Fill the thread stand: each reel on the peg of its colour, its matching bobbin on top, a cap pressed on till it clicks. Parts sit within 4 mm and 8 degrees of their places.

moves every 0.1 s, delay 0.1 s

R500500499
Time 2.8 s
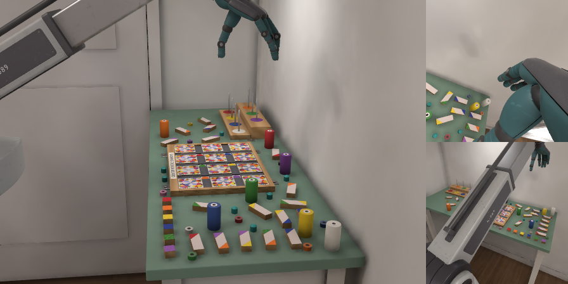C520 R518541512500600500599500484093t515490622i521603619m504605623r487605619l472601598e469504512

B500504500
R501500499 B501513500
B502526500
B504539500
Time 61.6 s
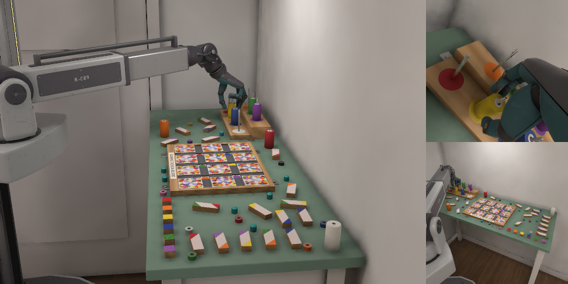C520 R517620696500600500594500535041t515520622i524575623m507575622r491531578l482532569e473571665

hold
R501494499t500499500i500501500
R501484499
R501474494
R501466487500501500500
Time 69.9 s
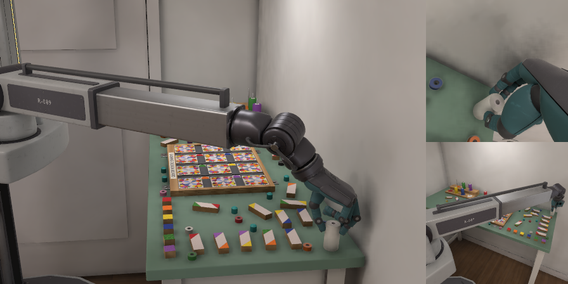C520 R562624475500600500599500488024t515528621i523568623m506567622r492529571l484530560e512574486

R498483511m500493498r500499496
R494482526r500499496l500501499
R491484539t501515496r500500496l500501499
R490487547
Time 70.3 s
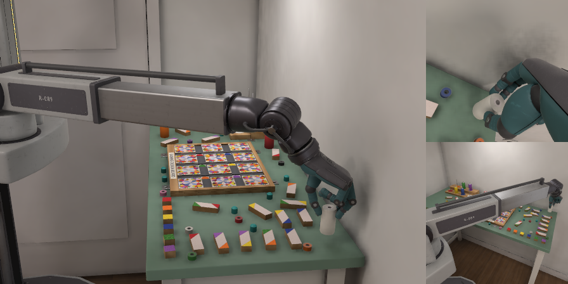C520 R560617483500600500599500488024t515528622i523568623m506567623r492528567l483530558e510569491

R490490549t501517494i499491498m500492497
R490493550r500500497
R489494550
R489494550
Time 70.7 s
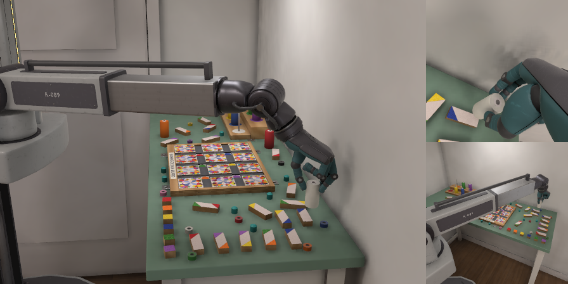C520 R555613505500600500599500488024t515528622i524568623m506567623r492528565l483531557e505566510

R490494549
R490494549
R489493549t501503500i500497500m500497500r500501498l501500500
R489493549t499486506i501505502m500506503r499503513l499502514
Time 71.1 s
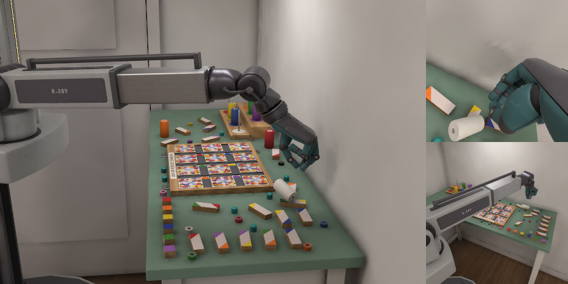C520 R550610530500600499599500488000t516545616i523559621m506559620r492528565l483531557e497563535

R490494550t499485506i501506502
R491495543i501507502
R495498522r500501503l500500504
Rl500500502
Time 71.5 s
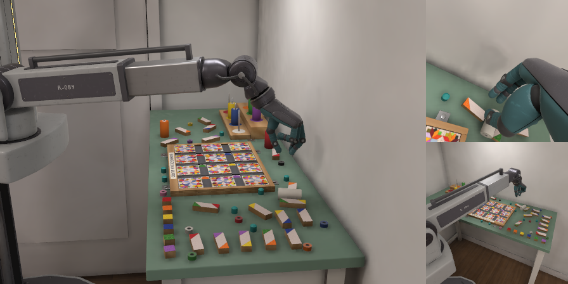C520 R546608547500600499599500488020t515530622i524565623m506565623r491531578l482532570e493561550

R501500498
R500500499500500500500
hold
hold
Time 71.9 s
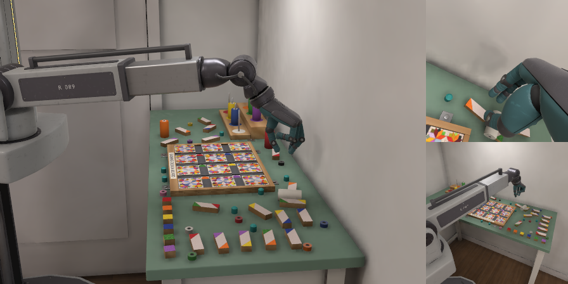C520 R546608547500600500599500488021t515530622i524566623m506565623r491531578l482532570e493561550

hold
R501497493
R502496485t500496500i500503500m500504500
R503506477501501500500t500493500i500507500m500508500
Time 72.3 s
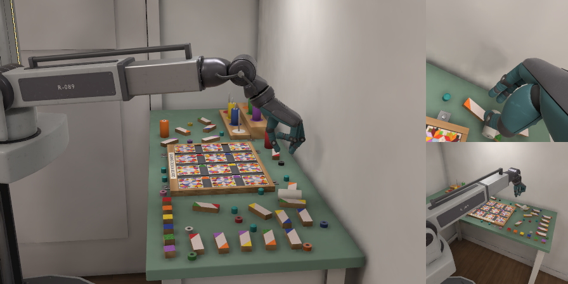C520 R546607545500600500599500488021t515530622i524566623m506565623r491531578l482532570e493561549

R504517471t500490500i500510500m500510500
R503525471500501500500t500489500i500511500m500511500
R502529475t500488500i500511500m500511500
R502526483500501500500t500488500i500511500m500511500
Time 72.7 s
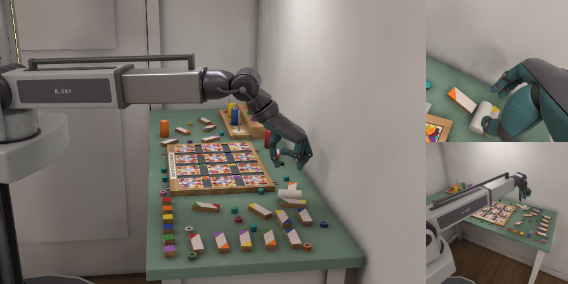C520 R547617532500600500599500487047t515517622i524579623m506579623r491531578l482532570e495569537

R501520492t500488500i500511499m500511500
R500511496m500508500
hold
Ri500502500
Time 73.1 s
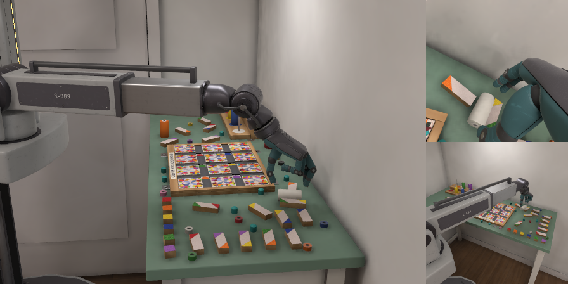C520 R548623530500600500599500486068t515506622i524589623m506589623r491531578l482532570e495573536

R501500500
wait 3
R500500499
hold
hold
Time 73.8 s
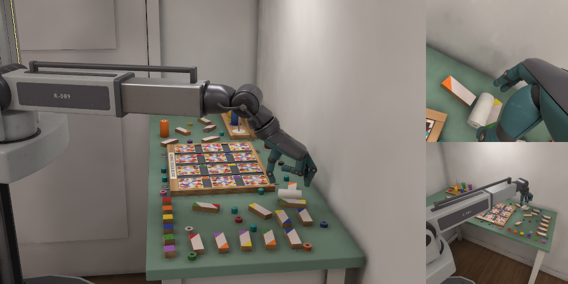C520 R548623530500600500599500486070t515505622i524590623m506590623r491531578l482532570e495573536

R501508499
R501515499
R500517499
R500515499
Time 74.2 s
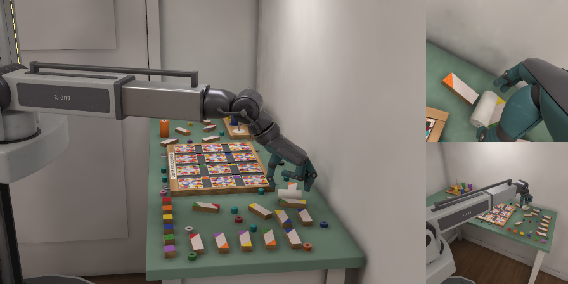C520 R548627530500600500599500486070t515505622i524590623m506590623r491531578l482532570e496576535

R500511499
R500508500
R500505500
hold
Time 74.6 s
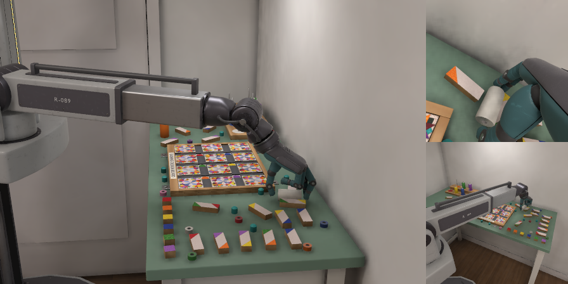C520 R548631530500600500599500486070t515505622i524590623m506590623r491531578l482532570e496581535

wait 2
Rt500504500i500497500m500496500
Rt500505500i500494500m500493500
Rt500505500m500495500
Ri500494500m500495500
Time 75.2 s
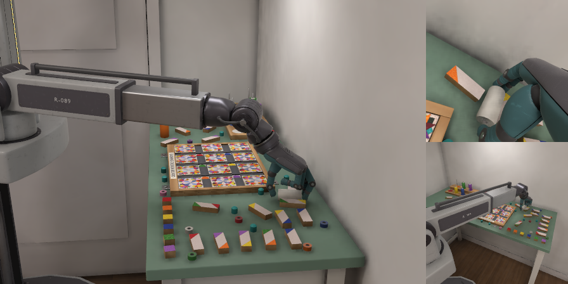C520 R548631530500600500599500486062t515509622i524586623m506585623r491531578l482532570e496581535

Rt500502500i500494500m500495500
hold
Rt500499500i500498500m500499500
Rt500506499i500497500m500499499r500500498l501500499
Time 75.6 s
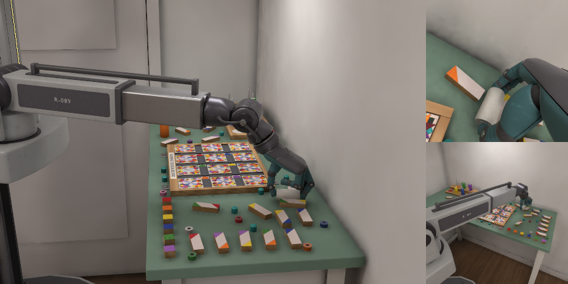C520 R548631530500600500599500486057t515509622i524581623m506581623r491531578l482532570e496581535

Rt501513498i499495500m500496499r500499496l501499497
Rt501516498i499493500m500493499l502499496
Rt501513498i499492500r500499496l502499496
Rt501514498i499489499m500489498r500499496l502500496
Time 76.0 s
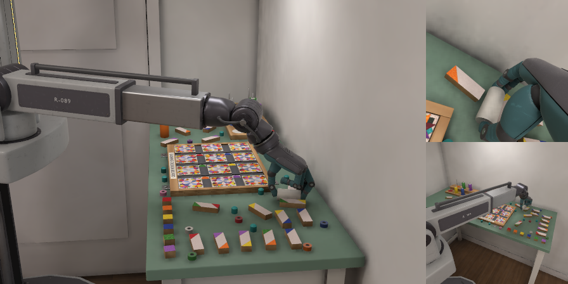C520 R548631530500600500599500486054t515513622i524581623m506582623r492530575l483531567e496581535

Rr500499496l501499496
Rr500499496l501499496
Rm499491499r500499496l501499496
R500496499t500515498i500491500r500499496
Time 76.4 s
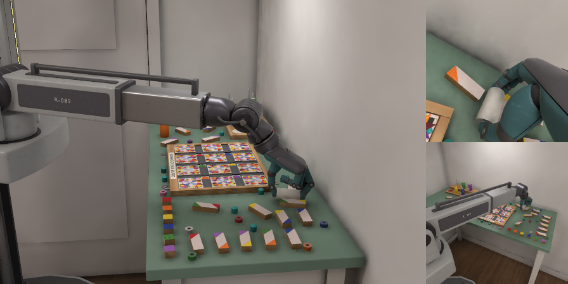C520 R548631530500600500599500486053t515512622i524580623m506580623r492529571l484530561e496581535

R500488499r500499496l501500498
R498483500500497500500t500514498r500499496l500501498
R494483500500492500500t500513498i499492500m500493499r500499496
R491486499500487500500r500500496l500501499
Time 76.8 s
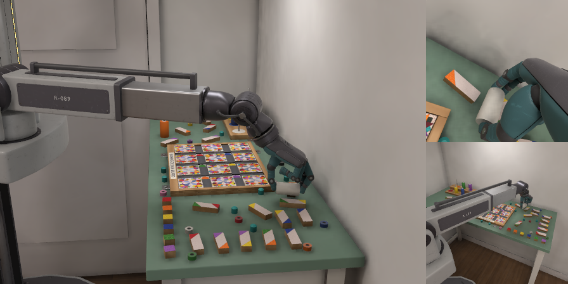C520 R547625530500600500600500492053t515512622i524580623m506580623r492528567l483530558e494576534

R489491499500484500500t501512498i499493500l500501499
R488495499500483500500t501514497i499492499m500492498
R488497499500483500500t501515497i499491499r500501498
R488499500501483500500m500491498r500501498
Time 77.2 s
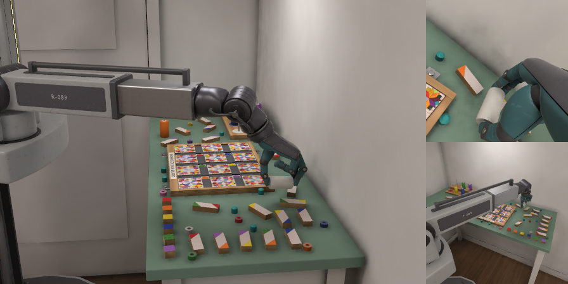C520 R541622530500600499598500517053t515513622i524580623m506581623r492528565l483531557e490573529

R488502499501483500500r500501498
R489505499500483501500
R489509500500484501500t500513498
R491513499501487500500
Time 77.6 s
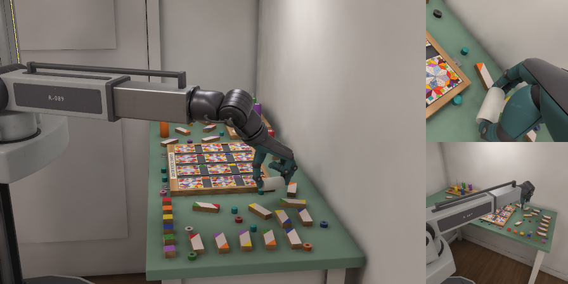C520 R537624530500600499592500539053t515513622i524580623m506581623r492529564l483531556e489574524

R494516499501491500500
R497515500500495501500t500512498i500492500m500492499
R499511500
R499507500
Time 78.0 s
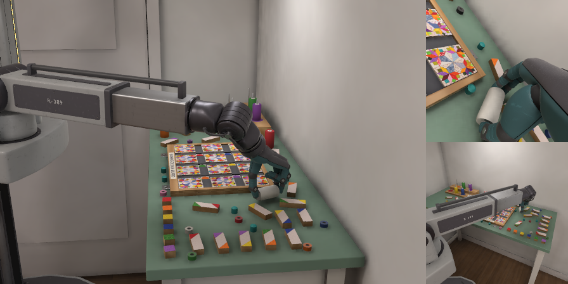C520 R534630530500600500586500550053t515513622i524580623m506581623r492529564l483531556e488579521

hold
Rt501513498i499491499
R501500499t501514498m499491498
hold
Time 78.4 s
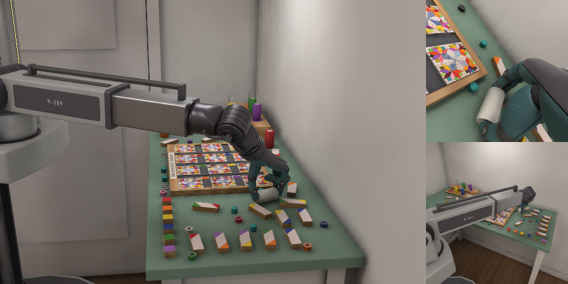C520 R534631530500600500587500550053t515513622i524580623m506581623r492529564l483531556e488581521

Rt500507499i500495500m500495499
Rt500501500i500500501m501500500r500499500
Rt500499500i500501500m501501500r500499500
Ri500501500m500501500r500500499
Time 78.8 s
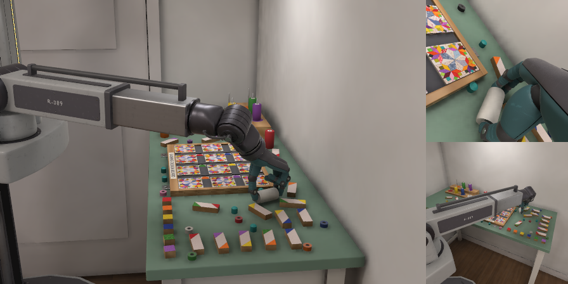C520 R534631530500600500587500550055t515511622i524582623m507582623r492528565l483531556e488581521

Rt500499500m500501500r500501500
Rt500499500i500501500m500501500
Rt500495500i500505500m500505500
Rt500493499i500507500m500507500r499501504l500500502
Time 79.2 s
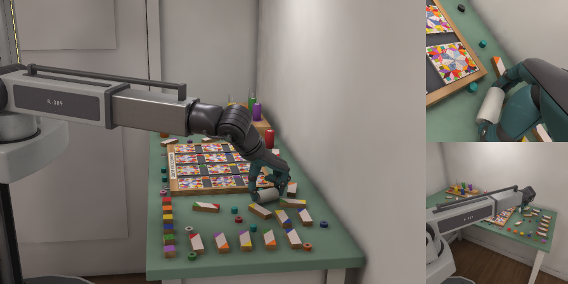C520 R534631530500600500587500550059t515509622i524583623m507584623r493529565l483531557e489581521

Rt500496500r499501506l500500505
Rl499500508
Rt500501500l499501510
Rr500501503
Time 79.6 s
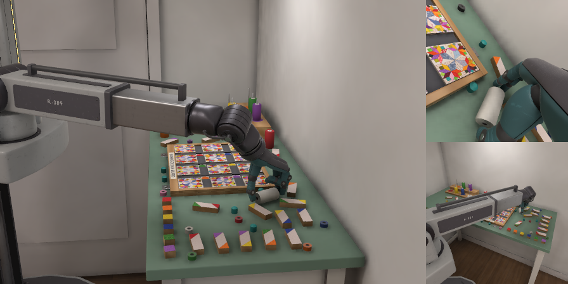C520 R534631530500600500587500550069t515505622i524589623m507589623r492530571l482531564e489581521

Rm499500500r500501503l500501504
Rr500501503l500501502
Rr499501503l501501502
R500496500
R500489500r500500502
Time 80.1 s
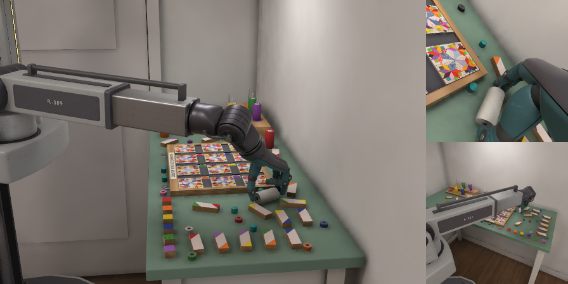C520 R534631530500600500587500550069t515506622i524589623m506590623r492531575l481532568e489581521

R500485500l500500501
R501484499r500499501
R501487499l500500501
R500494499l501500501
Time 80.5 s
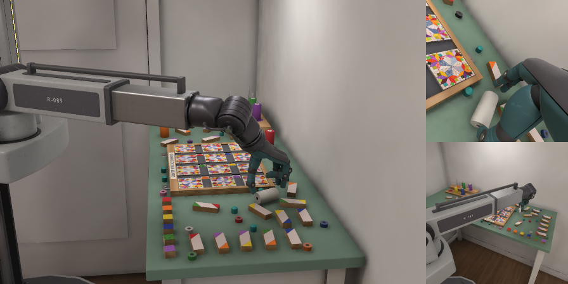C520 R534625530500600500587500550069t515506622i524589623m506590623r491532577l481532569e488576521

hold
hold
R500493500500503500500t500502500m500499500l500500501
R500486499500508500500t500505500i499496500m500495500
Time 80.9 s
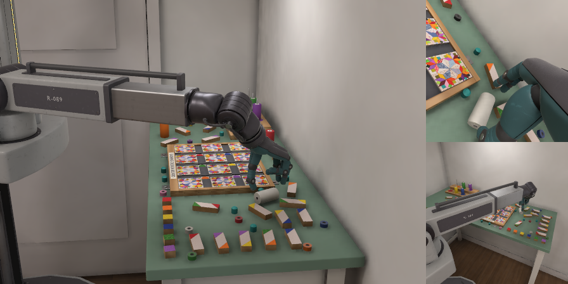C520 R534624530500600500587500550069t515506622i524589623m506590623r491531578l482532570e488574521

R500485499500513500500t500509500i499493500m500492500
R499489499500516500500t500510500i500490500m500490500
R499492499500518499500i500496500m500495500
R499494499500518499500t500499500i500495500m500496500
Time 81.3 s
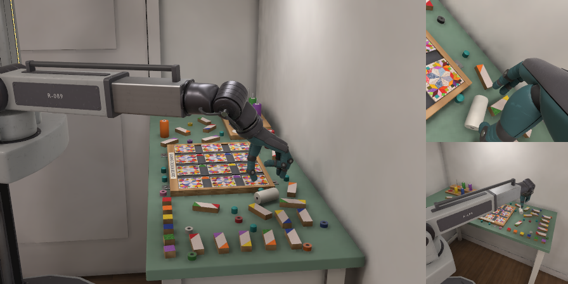C520 R534618529499600500594501534054t515513622i523583623m506582623r491531578l481532570e485570524

R499495499500518500500t500497500
R499496498500518500500t500499500
R499497499500518500500t500503500
R499498499499518500500i500498500m500498500r500500499l501500500
